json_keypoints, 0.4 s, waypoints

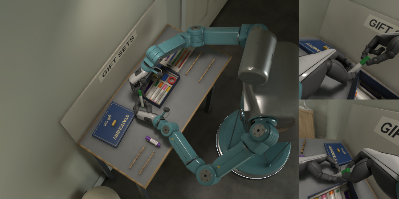R 673 -6 107, -8 35 -93, 97 25 1, 4, tips 15 32 124, 16 59 126, 6 44 64. L 664 23 49, 24 -91 -32, -97 -25 -2, 10, tips 14 -34 124, 23 -59 125, 6 -59 125. Base. Camera 454 780 1799, 9 -40 -91, -100 -7 -7
{"right": {"points": [683.0, -47.4, 219.4, 661.3, -8.9, 107.2, 684.6, -2.8, 107.4], "thumb": [15.0, 32.3, 124.2], "index": [15.7, 58.6, 126.0], "middle": [6.4, 44.2, 63.6]}, "left": {"points": [634.4, 132.5, 87.4, 649.3, 18.9, 48.6, 678.3, 26.5, 49.1], "thumb": [14.3, -34.5, 123.9], "index": [23.2, -59.3, 125.1], "middle": [6.0, -59.4, 124.9]}, "base": [0.0, 0.0, 0.000]}

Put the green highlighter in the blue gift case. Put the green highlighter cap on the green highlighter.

{"right": {"points": [683.0, -47.2, 218.8, 658.9, -9.4, 106.5, 687.0, -2.0, 106.7], "thumb": [14.9, 28.2, 124.3], "index": [14.9, 62.4, 125.5], "middle": [6.3, 44.2, 63.5]}, "left": {"points": [634.3, 132.2, 88.8, 654.0, 19.9, 50.2, 673.4, 24.9, 50.5], "thumb": [15.1, -47.9, 119.6], "index": [22.2, -53.3, 123.1], "middle": [6.2, -53.3, 122.3]}, "base": [-0.4, 0.0, 0.000]}
